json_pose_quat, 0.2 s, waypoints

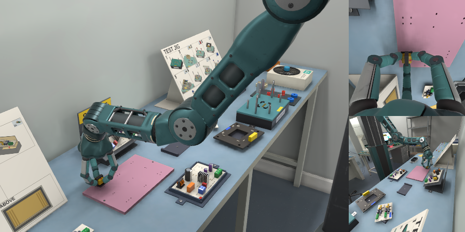R 567 122 41, 0 1 -100, -95 30 0, 22, tips 0 -20 151, 17 10 152, -15 9 151. Base. Camera -229 600 692, 63 -63 -44, -71 -71 0
{"arm": {"position": [0.567, 0.122, 0.041], "rotation": [0.002, -0.591, 0.806, 0.002], "gripper": 0.022, "thumb": [0.000, -0.020, 0.151], "index": [0.017, 0.010, 0.152], "middle": [-0.015, 0.009, 0.151]}, "base": [0.000, 0.000, 0.000]}

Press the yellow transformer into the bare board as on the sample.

{"arm": {"position": [0.567, 0.121, 0.065], "rotation": [0.002, -0.588, 0.809, 0.002], "gripper": 0.007, "thumb": [0.000, -0.008, 0.146], "index": [0.002, 0.000, 0.143], "middle": [-0.002, 0.001, 0.144]}}
